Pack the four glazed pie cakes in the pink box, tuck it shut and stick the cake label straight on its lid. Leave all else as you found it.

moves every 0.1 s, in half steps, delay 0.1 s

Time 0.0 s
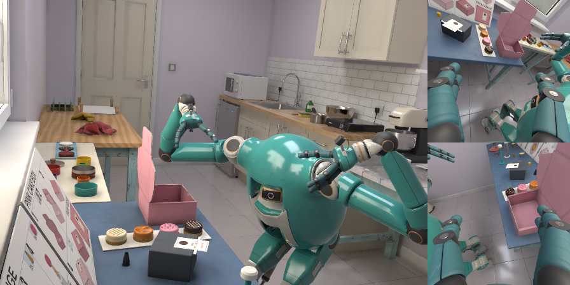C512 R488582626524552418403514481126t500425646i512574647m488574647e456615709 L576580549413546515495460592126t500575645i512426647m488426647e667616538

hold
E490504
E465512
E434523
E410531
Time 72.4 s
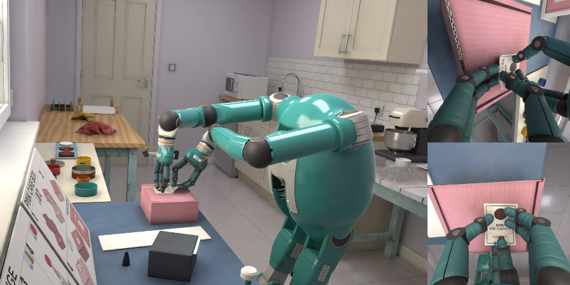C512 R461618593495600498467501594017t500483645i512517646m488517646e495563662 L475616599445579473422440483000t500509645i512494647m488495646e537569545

Rt500502500m500499500
L496496499
hold
L496496499
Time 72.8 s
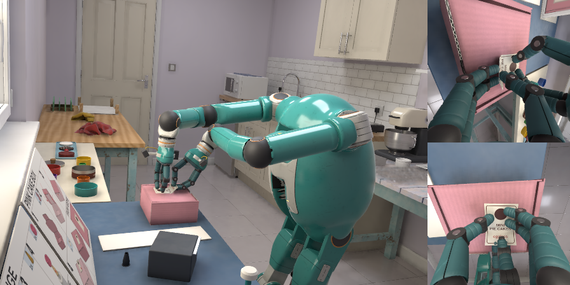C512 R461618593495600498467501594017t500483645i512516646m488518646e495563662 L475616599445579473422440483000t500509645i512494647m488495646e537569545

hold
hold
hold
R496498501t500499500i500501500m500500501
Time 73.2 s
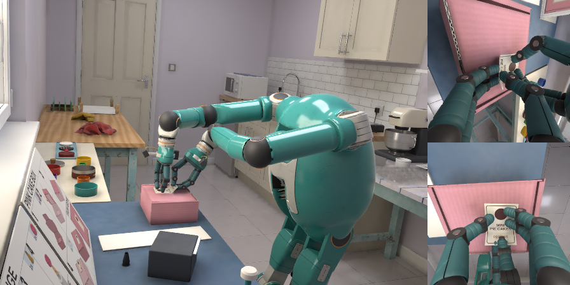C512 R461618593495600498467501594017t500484645i512516646m488518646e495563662 L475616599445579473422440483000t500509645i512494647m488495646e537569546

R490482499498500499500t500494501i500505501m500504501
R475474500488500499500t500489501i500511501m500510501
R464476503478498498500t500488500i500512500m500510500
R459490508472498497500
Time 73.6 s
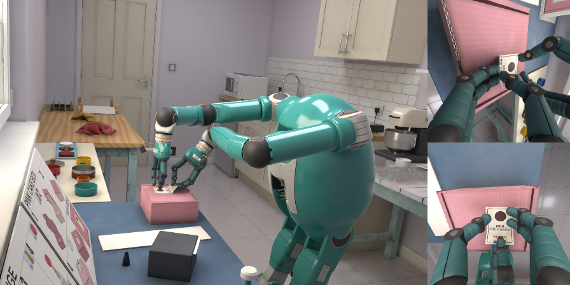C512 R458615593496600492467506594030t500476646i512523647m488524647e495562663 L475615598445579473422440483000t500509645i512494647m488495646e536569545

R459496508472498497500t500496500m500504500
R470506504480498497500
R483514502488500499500
R494520500 Li500503498m500501500
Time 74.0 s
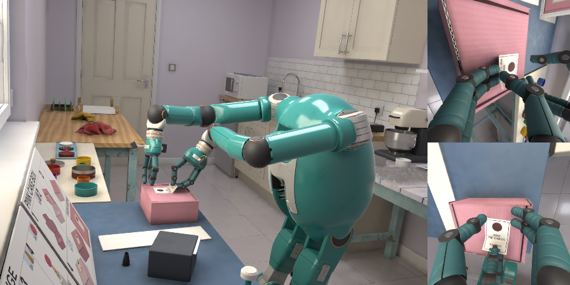C512 R450614594498597475466523591042t500470645i512529646m488529647e494564669 L475615598445579473422440483000t500509645i512494647m488495646e537569545

R499520502498500499500 L500500500
R501514498 L494492498
R501510498 L489482495501500498500
L485476494501500496500
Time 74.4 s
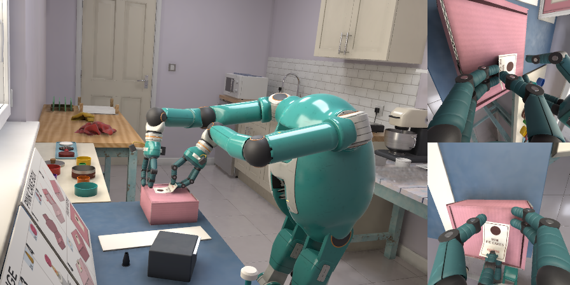C512 R450616594498596474466524591042t500470646i512529646m488528646e495566670 L474614598445579473422440483000t500509645i512493647m488495647e537568545

L485476494501500496500
L486476492501500496500
Rm500502502 L484476491
L483474493
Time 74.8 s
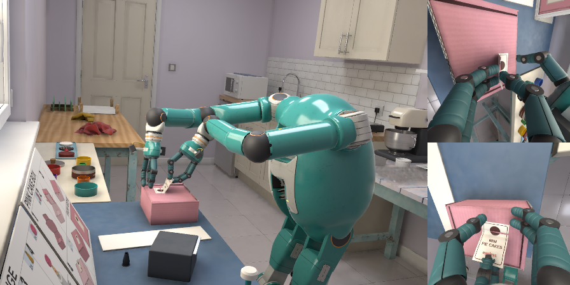C512 R450617594498597474466524591041t500470646i512529646m488526645e495566670 L471609597447581474420442482000t500508645i512493647m488494647e536565545

Rm500505502 L485474494
Rm500505502 L489476495
Rm500506502 L494476498
L501474502i500502500m500503499
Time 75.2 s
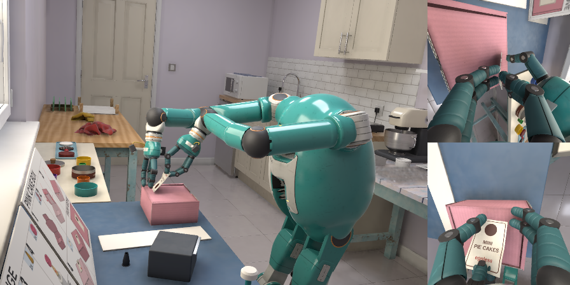C512 R450617594498596474466524591041t500470646i512529646m488526646e495566669 L468603596447581474420442482000t500508645i512494646m488494647e535562546

R500506500m500507502 L505476503
R500492500 L504484501
R502474499501500498500m500508502
R506460493502500494500m500505501
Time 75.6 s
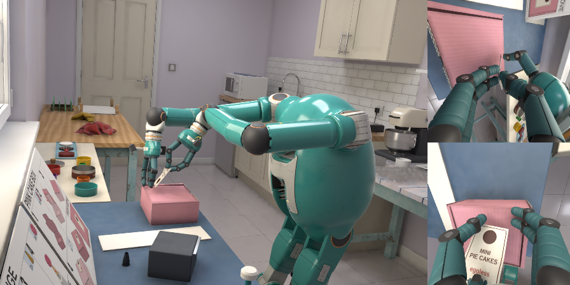C512 R450615594499597474466524591043t500470646i512529646m488531648e495565669 L469599596447581474420442482000t500508645i512494647m488494647e535559546

R511458489503500490500m500498499e498466477
R512464485505500489500m500496499e500468469
R512468487505500489500m500496499
R509484490503500490500
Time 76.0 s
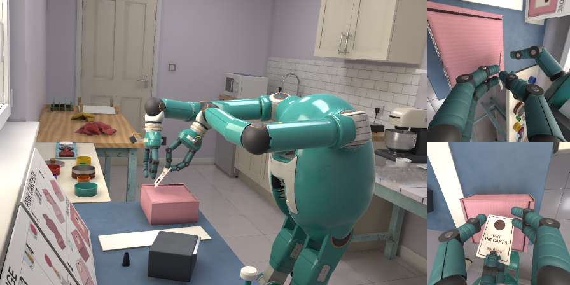C512 R452607592505597476468524591043t500470646i512529646m488531647e494559665 L469599596447581474420442482000t500508645i512494647m488494647e535559545

hold
hold
hold
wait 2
L502504501
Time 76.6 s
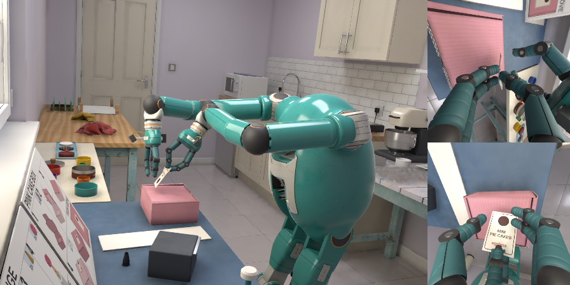C512 R453605591508597477468525592042t500470646i512529646m488529647e494558662 L469599596447581474420442482000t500508645i512494647m488494647e535559545

hold
R500502500
hold
hold
Rt500507500i500494500m500493500 L502508501502490501500
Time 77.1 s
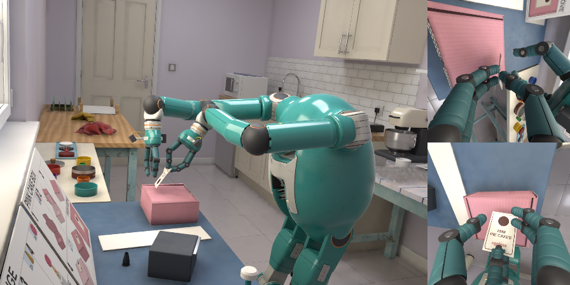C512 R453605591508597477468525592042t500470646i512529646m488529647e494558662 L469599596447581474420442482000t500508645i512494647m488494647e535559545

Rt500512500i500489500m500488500 L502514499504482501500
Ri500489500 L502520499506482502500e497506510
R500502500502500501500t500503499i500498500m500497499 L502522501504488501500e498498506
R506506502509500506500t500502500i500498500m500497500 L506526502e499494502
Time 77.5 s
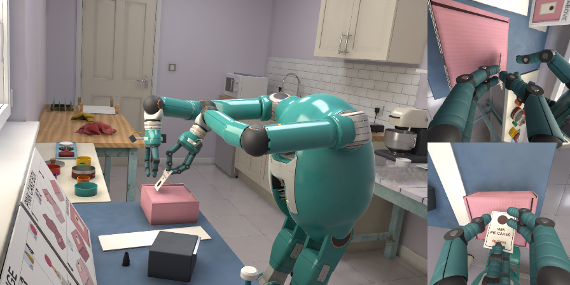C512 R453605591508597477468525592024t500480646i512521646m488520647e494558662 L470602596449581471423442473000t500508645i512494647m488494647e534561547

R514510502516500510500t500502500m500498500 L513528506e501502498
R522516502521500514500t500503500i500498500m500497500 L517528505
R526522503523500514500t500501500i500499500m500499500 L517530505
R524526502520500511500i500498500 L515528506499500502500
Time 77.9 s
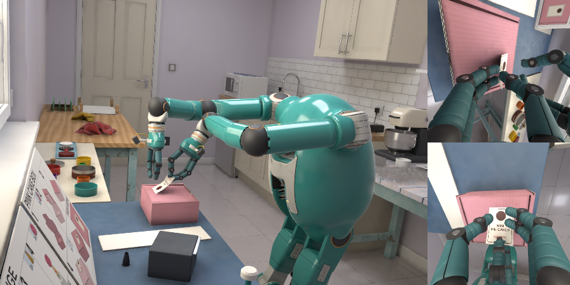C512 R456608591502599487467513594019t500482645i512519646m488517647e494558662 L472608597450581470423442471000t500508645i512494647m488494647e534561547

R522532504514500508500 L513530506499500504500
R519536505 L511530505499500504500
R515536506 L509526505499500504500
R507532504 L505516503m500504498
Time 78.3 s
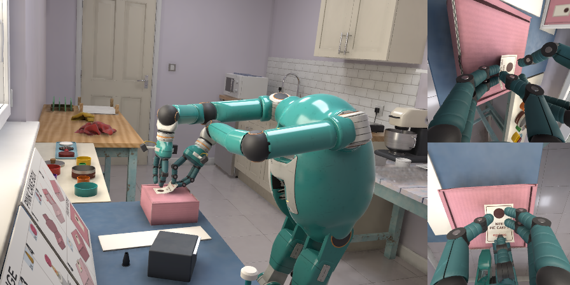C512 R460614592495600498467500594018t500483645i512517646m488517647e495560661 L475614598448580470425441471000t500508645i512494647m488494647e535565547

R503524503
R502518501
R502522501
Rt500499500
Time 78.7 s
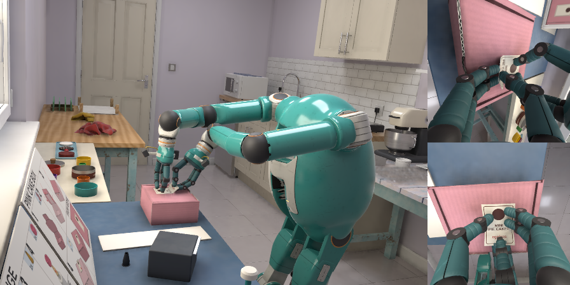C512 R461618593495600498467501594018t500482645i512517646m488517646e495563662 L476616598447579469426440472000t500508645i512494647m488495647e535566547

R500522500 L500500500
Rm500501501
Rt500502500i500499500m500500501
Lt500498499i500502499m500502499
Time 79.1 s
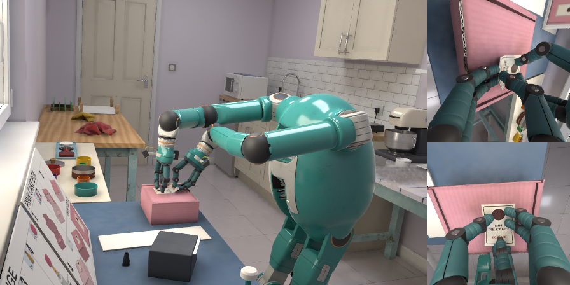C512 R461618593495600498467501594018t500482645i512517646m488517645e495563662 L476617598448580470425440472000t500509645i512494647m488495647e536567547

L498496499t500499500i500501500m500501500
Lt500501500i500499500m500499500
L498496499t500502500i500498500m500498500
L500496500t500504500i500496500m500496500
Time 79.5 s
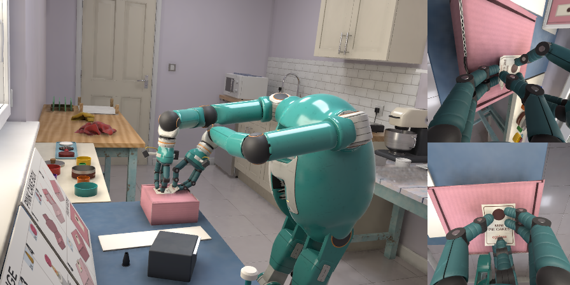C512 R461618593495600498467501594018t500483645i512517646m488517646e495563662 L476617598448579470425440472000t500509646i512493647m488495647e535567547

L504496501502498494500t500505500i500495500m500495500
L507498504503498490500i500493500m500491499
L513498506505500489500t500503500i500495499m500491498
L519496507505502491500m500492498
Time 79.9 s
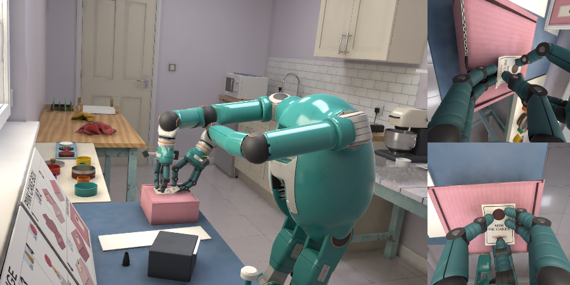C512 R461618593495600498467501594018t500483645i512517646m488517646e495563662 L476617598451581469424443470008t500514646i512488647m488490648e535566547

Rm500500501 L524494511505502491500i500499500m500492499
L526494513
L522496510503506503500m500495500
R497520503502500501500 L513500497503508513500m500502501
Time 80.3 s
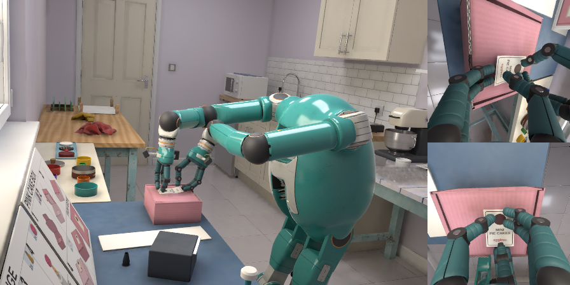C512 R462618592495600497466501594012t500485644i512515646m488515645e495563662 L481616600455585472421448469014t500516646i512485647m488483646e535567547

L505502489503510519500
L503504488504512524500
L502512492500508523500m500502500e510504478
L501514498497502518500e501498496
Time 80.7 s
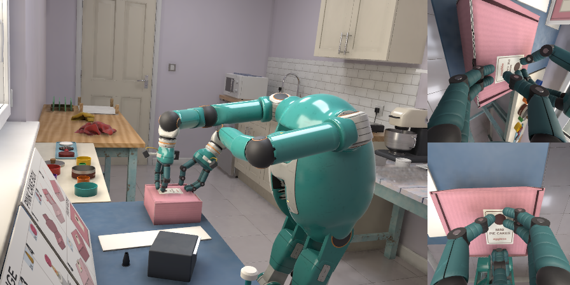C512 R462618592495600498466500594012t500485644i512515646m488514645e495563661 L483616599442578478426438473014t500516646i512485647m488484647e538568540

L498514499495500509500e499498504
L496512499497500503500
Lm500495502
Lm500494502
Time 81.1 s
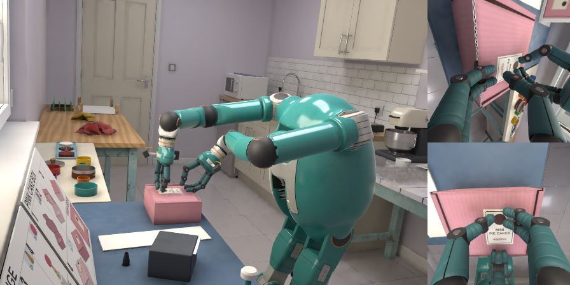C512 R462618593495600498466501594012t500485644i512515646m488514645e496563661 L484616599435573478432431475010t500516646i512487646m488490645e538567539

R499520504 Li500497500m500493502
R501514504502502501500 Lm500492503
R505508505502504501500 Li500496501m500491503
R515508512500502500500 Lm500490503
R526508519499500502500m500502501 L494510498i500495502
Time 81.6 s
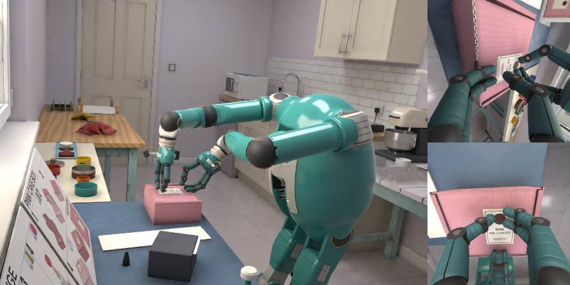C512 R462618593494600498468500595013t500485644i512515646m488514645e495563662 L484616599435573478431432475010t500516646i512487646m488489646e538568539

R534510521e494506538 L494510498m500490503
R537510518 Lm500490503
R539508517t500499501 Lm500490503
R538508514t500498501m500502501 Lm500490502
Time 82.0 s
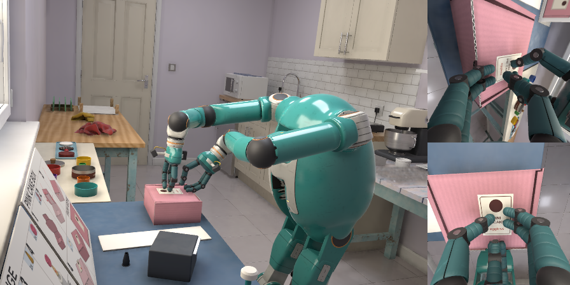C512 R469619596493600497468500595013t500485644i512515646m488515645e494564669 L483616599435573478431431475012t500516646i512485647m488488647e538567539

R526508503 Lm500490502
R515508490 Lm500490502
R494506482501500496500 Li500498500m500490502
R472508482502500494500
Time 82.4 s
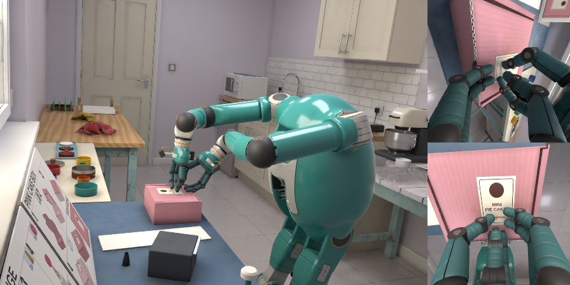C512 R474619597493600498468500595015t500484645i512515646m488517646e494565671 L483616599435573478432431475013t500516646i512484647m488486647e538567539

R459506483502500494500 Li500499500
R454506486502500492500i500501501
R456506486502500492500 Lm500490502
R460506487 Li500499500
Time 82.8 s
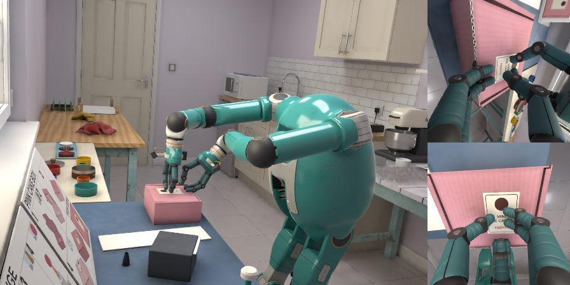C512 R468619593498600499468500595015t500484645i512515646m488516646e495564664 L483616599435573478432431475013t500516646i512485647m488486647e538567539

R475506491501500498500 Lm500489502
hold
Li500499500
R496508499 Li500500501
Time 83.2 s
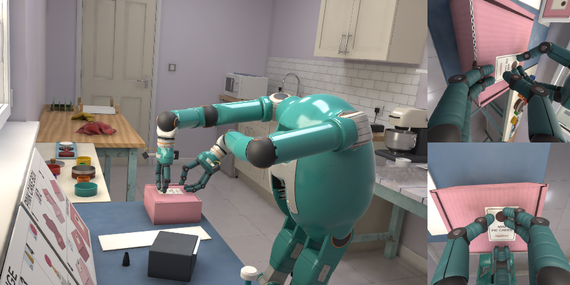C512 R463618592500600500468500595015t500484645i512514646m488517646e496562659 L483616599435573478432431475013t500516646i512485647m488486646e538567539

hold
R498504501500500500500t500498501 L499508498t500504500i500495500m500484502
R499480510498498506500t500496501i500505501m500503501 L508486494502502494500t500513500i500485500m500474501
R503454521494496513500t500491501i500510501m500508501 L519460484503504488500t500513500i500484499m500471500
R513438545490490520500t500489500i500512500m500510500e483474589 L521440460501510488500i500491500m500477499
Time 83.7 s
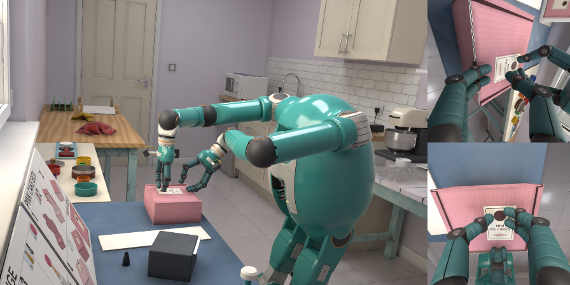C512 R463616593496600499467500594019t500481646i512517647m488518647e495562660 L484613598437575480429434475032t500523646i512476647m488472648e538567538

R525442571487484524500t500491500m500509500 L521440435501516488500i500498500m500499499
R530450582487482524500 L522446419503520488500i500501500m500510500
R530454582488480522500 L519452414503520490500m500513500
R526454579488480522500m500501500 L516454415502520492500
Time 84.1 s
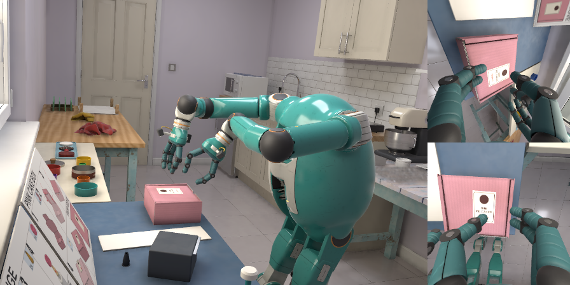C512 R467604605481598490458501591039t500472646i512527647m488527647e493558683 L489602586441579487423439482045t500529646i512471647m488463647e545558522

R524456575490482520500 L517458422502520492500
R519466559491486516500 L512466439502514494500
R514478541495490511500 L507478458501510496500e538474467
R507492520 L504492478
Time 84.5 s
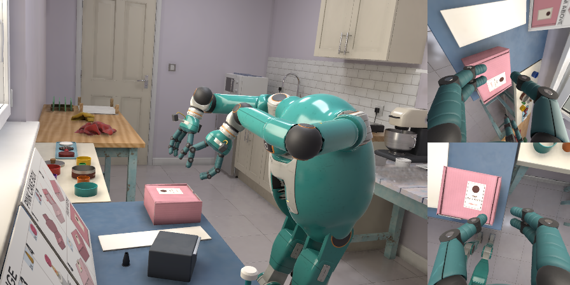C512 R472593621467592478446500584040t500471646i512528647m488528647e497554706 L492592569443582496418443493041t500529646i512471647m488471647e559551506

hold
R498502499
hold
hold
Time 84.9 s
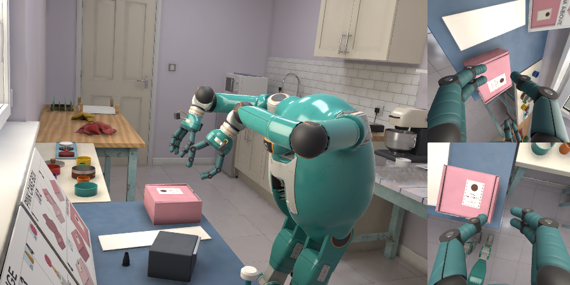C512 R472592623466591478445500583040t500471646i512528647m488528647e498553709 L493591567444583497417444494041t500529646i512471647m488471647e562548503

hold
hold
hold
hold
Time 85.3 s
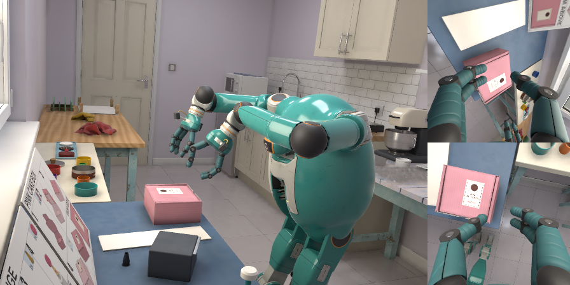C512 R472592623466591478445500583040t500471646i512528647m488528647e498553709 L493591567444583497417444494041t500529646i512471647m488471647e561548503

L500500500
hold
hold
hold
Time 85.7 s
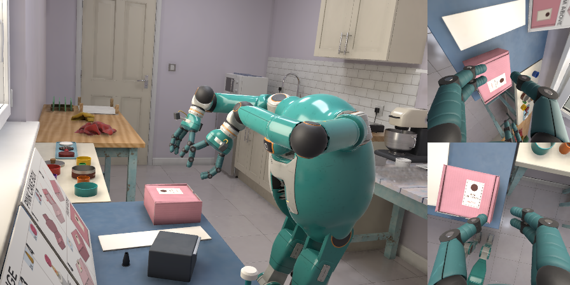C512 R472592623466591478445500583040t500471646i512528647m488528647e498553709 L493591567444583497417444494041t500529646i512471647m488471647e561548503

done
